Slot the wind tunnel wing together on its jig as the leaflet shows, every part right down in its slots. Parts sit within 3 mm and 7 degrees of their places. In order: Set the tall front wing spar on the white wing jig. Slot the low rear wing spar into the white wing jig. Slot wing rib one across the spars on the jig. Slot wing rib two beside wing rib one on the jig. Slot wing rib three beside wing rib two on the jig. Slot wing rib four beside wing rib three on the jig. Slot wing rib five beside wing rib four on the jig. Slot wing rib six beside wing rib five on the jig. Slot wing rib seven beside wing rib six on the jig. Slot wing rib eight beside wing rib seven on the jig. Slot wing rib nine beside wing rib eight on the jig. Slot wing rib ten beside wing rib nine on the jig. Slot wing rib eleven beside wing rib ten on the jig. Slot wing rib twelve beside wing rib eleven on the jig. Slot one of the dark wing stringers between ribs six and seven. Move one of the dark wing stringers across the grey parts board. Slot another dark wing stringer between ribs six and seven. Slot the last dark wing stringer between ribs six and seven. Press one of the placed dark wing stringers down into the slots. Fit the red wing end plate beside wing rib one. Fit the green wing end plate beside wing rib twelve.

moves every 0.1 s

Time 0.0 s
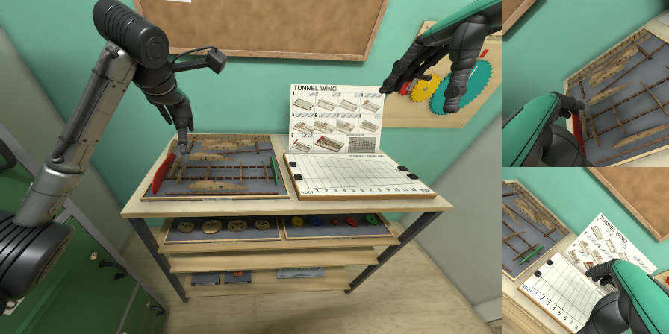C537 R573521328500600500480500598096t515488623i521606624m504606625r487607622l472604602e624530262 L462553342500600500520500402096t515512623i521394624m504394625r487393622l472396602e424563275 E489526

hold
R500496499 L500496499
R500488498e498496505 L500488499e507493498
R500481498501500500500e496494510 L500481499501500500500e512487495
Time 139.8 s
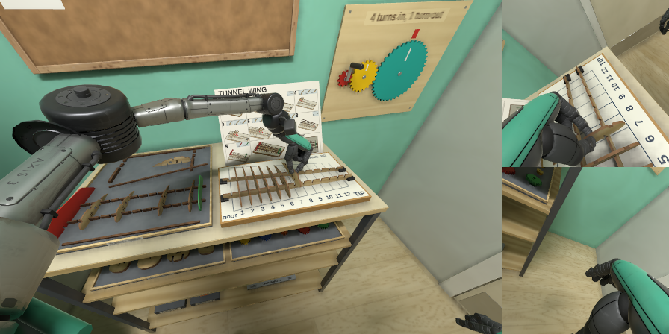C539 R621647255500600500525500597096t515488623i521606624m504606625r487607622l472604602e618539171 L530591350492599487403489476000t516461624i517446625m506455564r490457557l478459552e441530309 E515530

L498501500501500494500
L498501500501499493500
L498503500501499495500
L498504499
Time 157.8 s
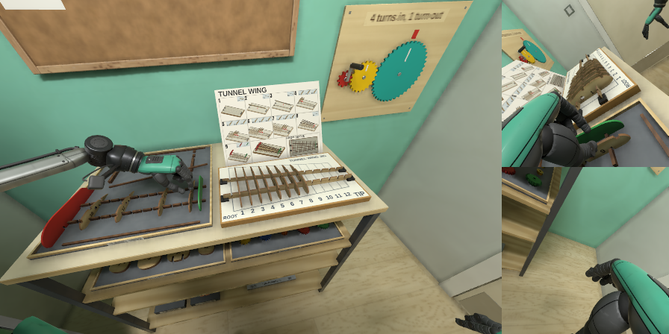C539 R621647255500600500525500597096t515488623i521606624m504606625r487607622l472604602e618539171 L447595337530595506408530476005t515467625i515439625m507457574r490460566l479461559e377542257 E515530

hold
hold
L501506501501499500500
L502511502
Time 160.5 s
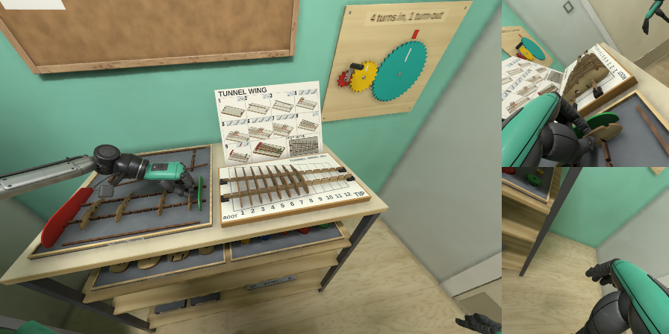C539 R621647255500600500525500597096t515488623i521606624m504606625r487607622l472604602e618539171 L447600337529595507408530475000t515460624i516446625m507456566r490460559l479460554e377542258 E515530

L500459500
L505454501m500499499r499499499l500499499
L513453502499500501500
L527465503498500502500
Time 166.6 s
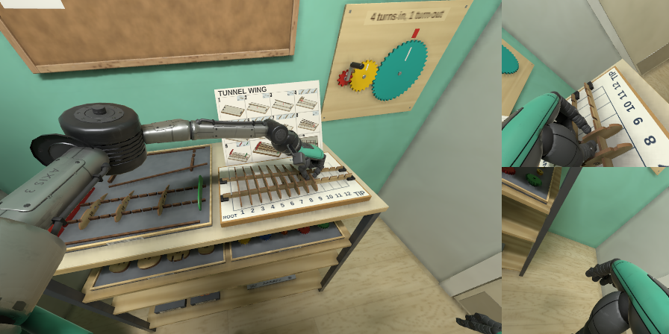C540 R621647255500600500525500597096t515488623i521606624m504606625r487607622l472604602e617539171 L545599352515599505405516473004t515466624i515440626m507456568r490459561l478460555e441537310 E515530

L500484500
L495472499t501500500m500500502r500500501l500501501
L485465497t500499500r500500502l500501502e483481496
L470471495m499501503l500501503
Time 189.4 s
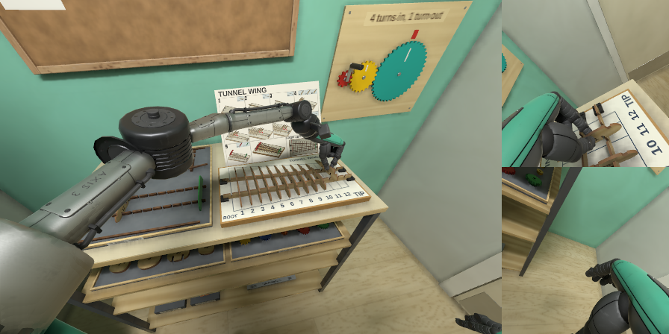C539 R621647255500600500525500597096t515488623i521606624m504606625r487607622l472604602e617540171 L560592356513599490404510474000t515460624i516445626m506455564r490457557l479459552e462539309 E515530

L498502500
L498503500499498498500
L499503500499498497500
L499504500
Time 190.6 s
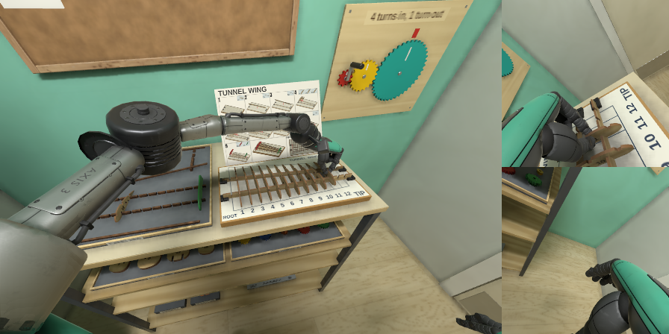C540 R621647255500600500525500597096t515488623i521606624m504606625r487607622l472604602e617539171 L559597355515599500405514472000t515460624i516445626m506455564r490457557l479459552e458537309 E515530

L500505499
L500505500
L500505500
L500503500
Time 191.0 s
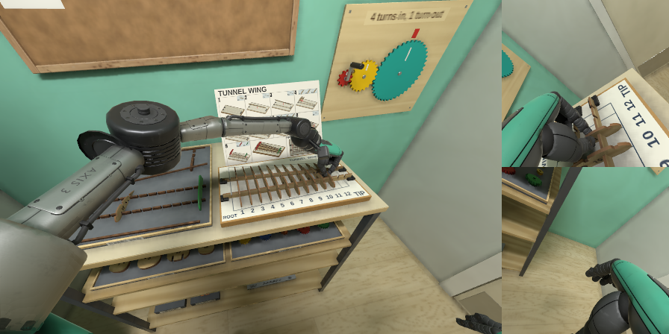C540 R621647255500600500525500597096t515488623i521606624m504606625r487607622l472604602e617539171 L559599355514599502405514473000t515460624i516445626m506455564r490457557l479459552e458537309 E515530

hold
Lt502492498
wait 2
Lt501496499i501504499
Lt500500499i500501500
Lt500501500i500499500
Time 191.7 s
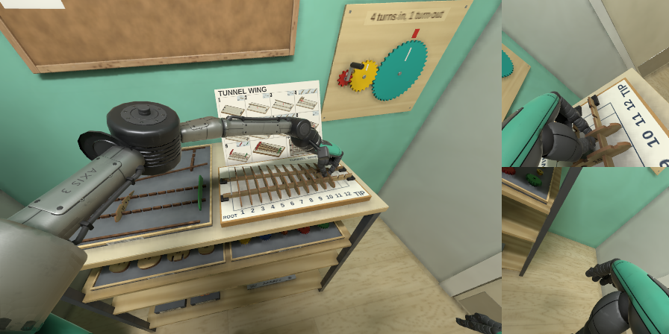C539 R621647255500600500525500597096t515488623i521606624m504606625r487607622l472604602e617539171 L559599355514599502405514473000t515460625i516444626m506455564r490457557l479459552e458537310 E515530

Lt500502500i500499500
Lt500502500i500498499
Lt500503500i500497500
Lt500505500i499495500m500501503r500501502l500501502
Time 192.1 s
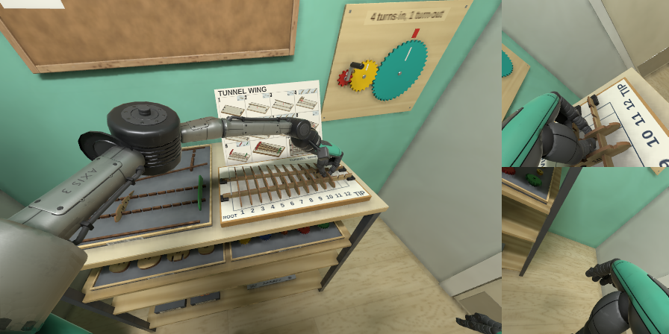C540 R621647255500600500525500597096t515488623i521606624m504606625r487607622l472604602e617539171 L559599355514599502405514473000t515463625i516442626m506456564r490457557l479459552e458537309 E515530

Li499496500m500501505r500500504l501502503
Ll500501505
Lr500501504l500501504
Lm500500502r499500503l500500503
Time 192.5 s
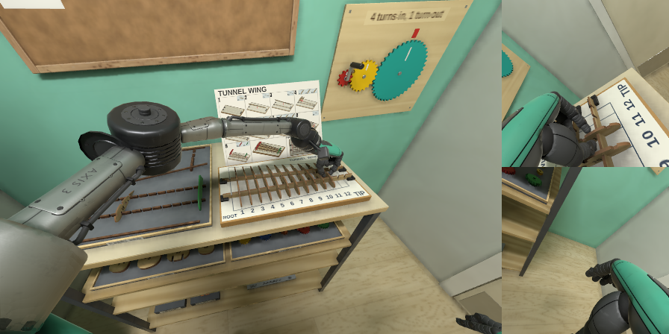C540 R621647255500600500525500597096t515488623i521606624m504606625r487607622l472604602e617539171 L559599355514599502405514473003t515466624i515439626m507457569r490458562l478461557e458537309 E515530

Lt500502500m500500502
Lm500500502r500500502l500500502
L500500500m500500502
Lt500503500m500500502
L501500500m500500502r500501501
L501494500t501503500m500500502
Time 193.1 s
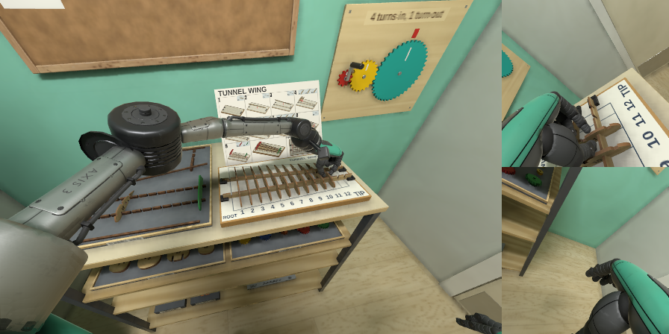C540 R621647255500600500525500597096t515488623i521606624m504606625r487607622l472604602e617539171 L560599355514599502405514473004t515467624i515439626m507457573r490459565l478461560e458537309 E515530

L500483500r500501501
L494471499t500501501r500501501
L484463498t500499500e481477500
L470469495e466476499
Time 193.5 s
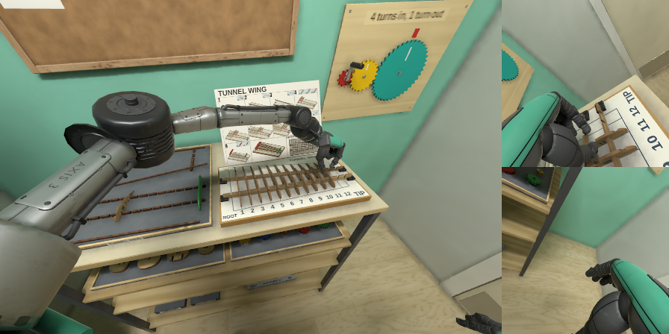C540 R621647255499600500525500597096t515488623i521606624m504606625r487607622l472604602e617540171 L557589355514599502405514473006t515469625i515439626m507457574r490460566l478461560e454532309 E515530

L455483493t500498500e453482498
L445496492500500501500e446490496
L441500493e444494492
L442501492e446499489
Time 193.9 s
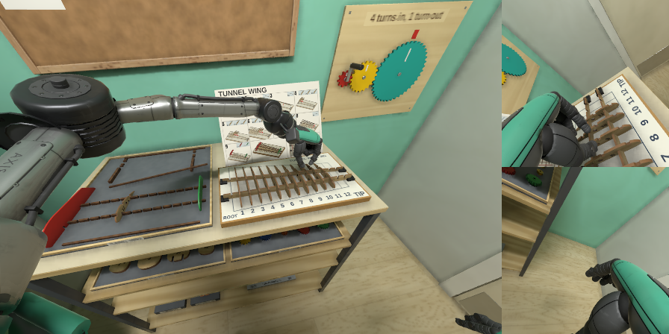C539 R621647255500600500525500597096t515488623i521606624m504606625r487607622l472604602e617540171 L537585352514599503405514473004t515467625i515439626m507457574r490460566l478461560e434526307 E515530

L442501491499501501500e447501485
L442501491
L442500492
L442500492
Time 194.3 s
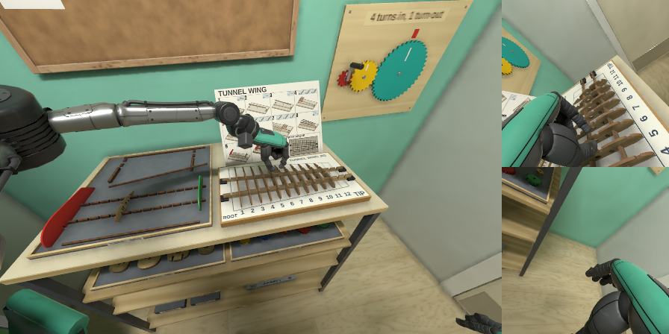C539 R621647255499600500525500597096t515488623i521606624m504606625r487607622l472604602e617540171 L513585348514599503405514473004t515467625i515439626m507457574r490460566l478461560e412528300 E515530

L442500492e456507472
L442501491
L442501491499501501500
L442501491
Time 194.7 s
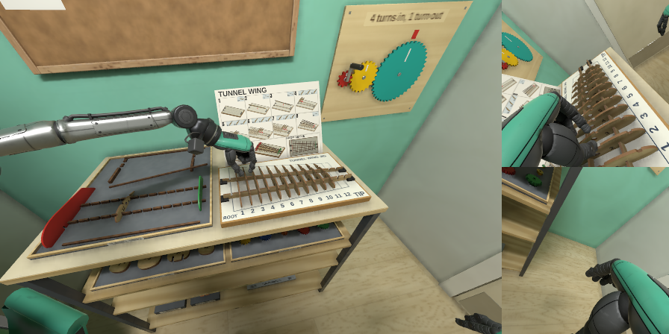C539 R621647255500600500525500597096t515488623i521606624m504606625r487607622l472604602e617540171 L490585344514599503405514473004t515467625i515439626m507457574r490460566l478461560e395532287 E515530

L442500492
L441501492499500502500
L441501492
L442501492
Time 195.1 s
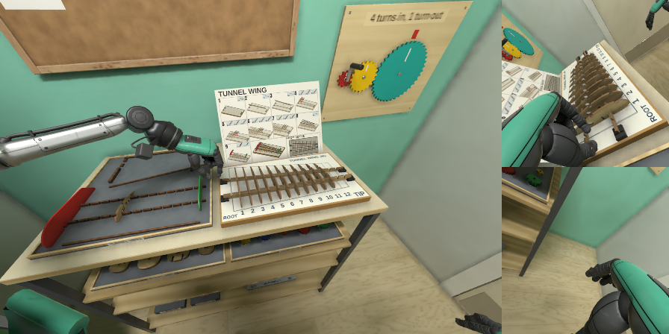C539 R621647255500600500525500597096t515488623i521606624m504606625r487607622l472604602e617540171 L466585340512599503404513473004t515467625i515439626m507457574r490460566l478461560e383538272 E515530

L442500492
L441500492500501501500
L441500492
L441501492e493511472
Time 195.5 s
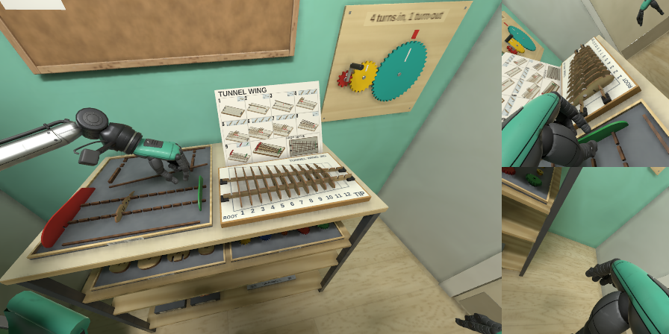C539 R621647255500600500525500597096t515488623i521606624m504606625r487607622l472604602e617540171 L442585336512599503404513474004t515467625i515439626m507457574r490460566l478461560e377542257 E515530

L442501492e495511476
L442501492499500501500e497512479
L442499492
L441500491
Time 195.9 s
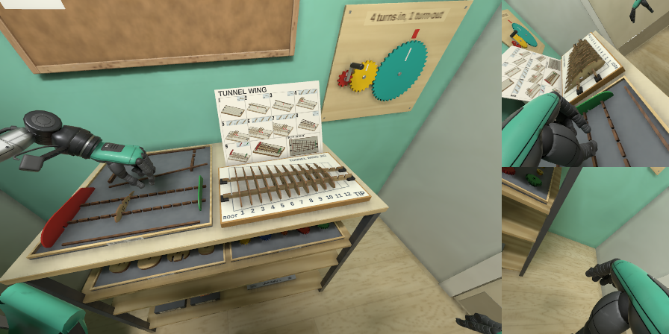C539 R621647255500600500525500597096t515488623i521606624m504606625r487607622l472604602e617540171 L419585333512599503404512474004t515467625i515439626m507457574r490460566l478461560e375547247 E515530

L441501491499501502500
L448509493
L461524495
L476531497
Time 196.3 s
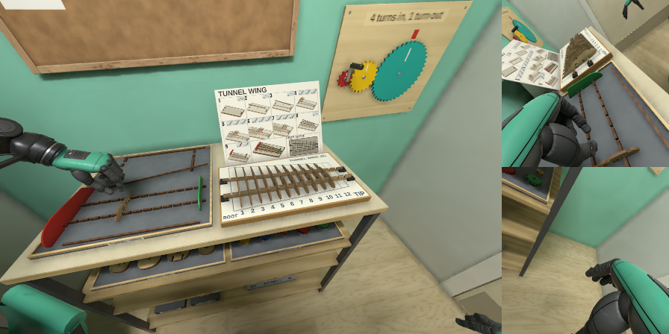C539 R621647255500600500525500597096t515488623i521606624m504606625r487607622l472604602e617540171 L399589329511599503404511475004t515467625i515439626m507457574r490460566l478461560e375547244 E515530

L489529499
L497520500
hold
L500502500
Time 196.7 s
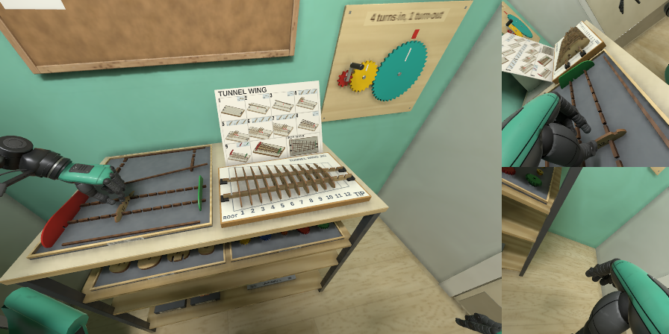C539 R621647255500600500525500597096t515488623i521606624m504606625r487607622l472604602e617540171 L396598329510599502404510475004t515467625i515439626m507457574r490460566l478461560e375547244 E515530

hold
hold
L500507499e501506498
L500514498501500499500e500505498
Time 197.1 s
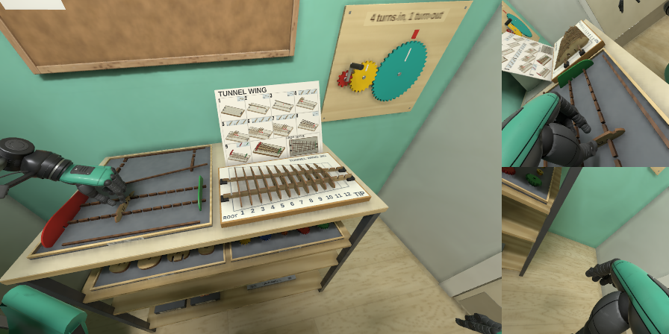C539 R621647255500600500525500597096t515488623i521606624m504606625r487607622l472604602e617540171 L396600329510599502404510475004t515467625i515439626m507457574r490460566l478461560e375548244 E515530

L500515499
L499511500
L500505501
L500502500
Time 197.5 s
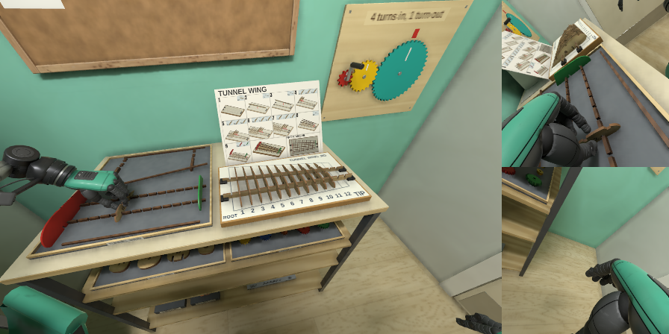C540 R621647255500600500525500597096t515488623i521606624m504606625r487607622l472604602e617539171 L396604328511599503404511475004t515467625i515439626m507457574r490460566l478461560e375548243 E515530

hold
hold
Lt500495500i501505500
hold
Lt500495500i501506500
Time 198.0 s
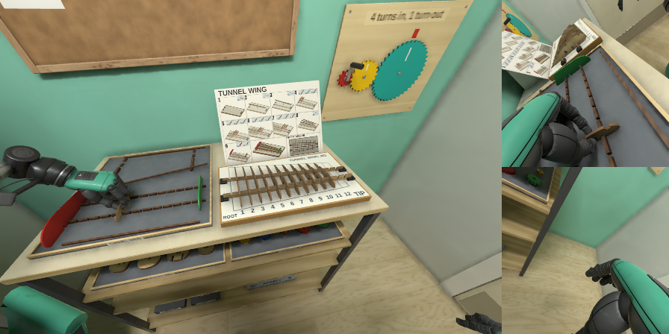C539 R621647255500600500525500597096t515488623i521606624m504606625r487607622l472604602e617539171 L396604328511599503404511475000t516463625i516443626m507457574r490460566l478461560e375548243 E515530

Lt499495500i500506500
Lt499495500i500505500
Lt500498499i500503499
Lt501494497i501507497m500500498r500500498l501500498
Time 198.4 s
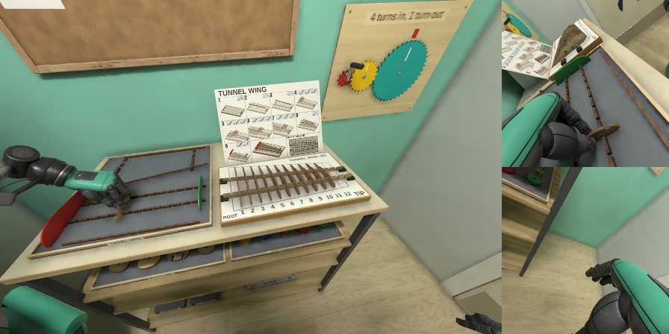C539 R621647255500600500525500597096t515488623i521606624m504606625r487607622l472604602e617540171 L396604328511599503404511475000t515462625i516446626m507457574r490460566l478461560e375548243 E515530

Lt501493497i501507497m500500497r500500497
Lt501487496i501507497m500500497l501500497
Lt501488497m500500497r500500497l501500497
Lm500500497r500500497
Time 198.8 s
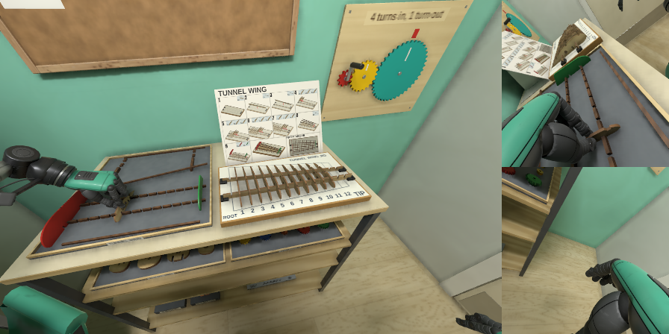C539 R621647255500600500525500597096t515488623i521606624m504606625r487607622l472604602e617540171 L396604328511599503404511475000t515462625i517449625m507457570r490460562l479461556e375548243 E515530

hold
Lm500500497r500500497l500500498
L500494500
L500484500m500500497r500499498l500499498
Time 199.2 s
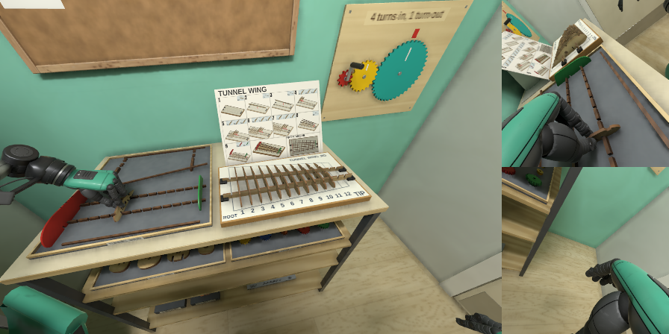C540 R621647255500600500525500597096t515488623i521606624m504606625r487607622l472604602e617540171 L396602328511599503404511475000t515462625i517449625m507457567r490460559l479461554e375548243 E515530

L500470500
L501457499
L507452500i501505498m500499499r499499499l500499499
L517454502499500500500
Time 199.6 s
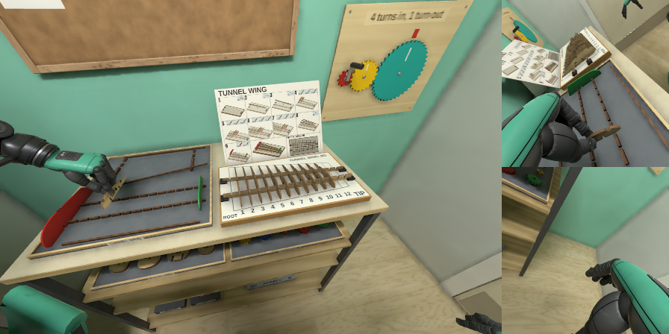C539 R621647255500600500525500597096t515488623i521606624m504606625r487607622l472604602e617540171 L397585329511599503404511475000t515462625i517449625m507456565r490459558l479459553e375547243 E515530

L531467505
L545484508498500500500r500499499
L553496509
L556499509
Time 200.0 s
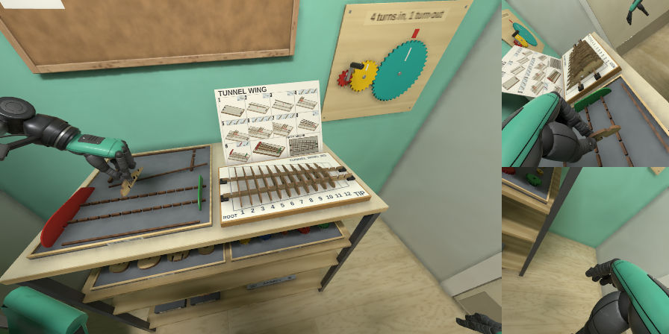C540 R621647255500600500525500597096t515488623i521606624m504606625r487607622l472604602e617539171 L416579332510599501404510474000t515462625i517449626m507456565r490458557l478459552e375545247 E515530

L556500509499500499500
L556500508
L556500509499500499500
L556500509499500500500
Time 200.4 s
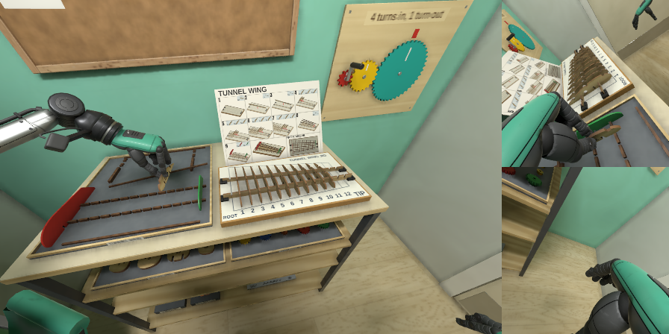C539 R621647255500600500525500597096t515488623i521606624m504606625r487607622l472604602e617540171 L439579336511599499404510475000t515462625i517449626m507456565r490458557l478459552e377542256 E515530

L556500509499499500500t502488496
L557500509499499499500
L556500509e515487534
L556500509499500499500e518484536
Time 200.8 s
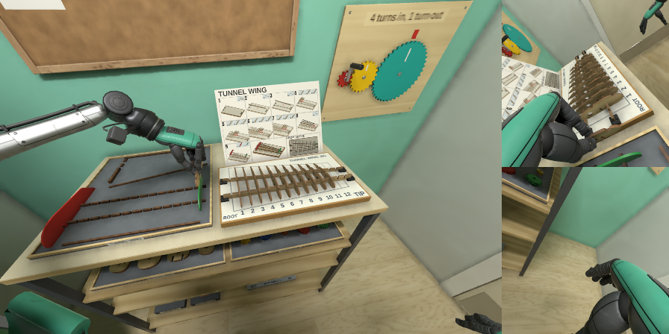C539 R621647255500600500525500597096t515488623i521606624m504606625r487607622l472604602e617540171 L462579340511599497404510474000t515462625i517448626m507456565r490458557l478459552e382538270 E515530

L556499509e523484535
L556501509e526487536
L557499509500500499500e529487534
L556500509499500499500e533488534
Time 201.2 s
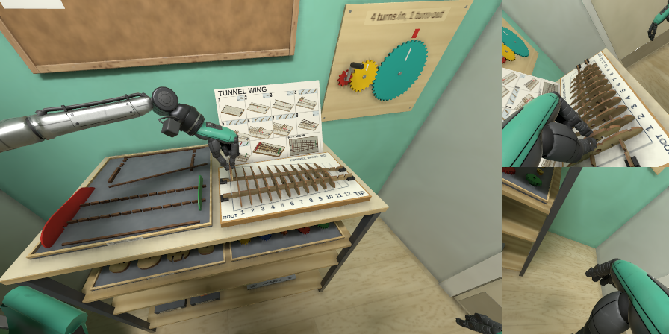C540 R621647255500600500525500597096t515488623i521606624m504606625r487607622l472604602e617540171 L485579343511599495404510474000t515462625i517448626m507456565r490458557l478459552e393531284 E515530

L556500509
L556500510499500500500
L556500510
L556500510500499499500e544492525
